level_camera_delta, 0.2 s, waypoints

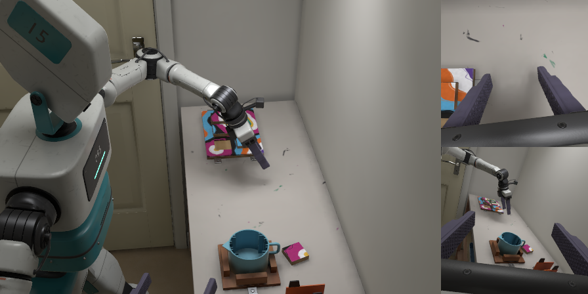R -89 883 698, 28 7 96, 94 -21 -26, 128. L 116 1115 1374, 44 89 11, 23 0 -97, 76. Base. Camera 1192, -1 62 79, 100 1 0

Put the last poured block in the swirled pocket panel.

R500500500500500500500 L512501448499497504500 B500500500
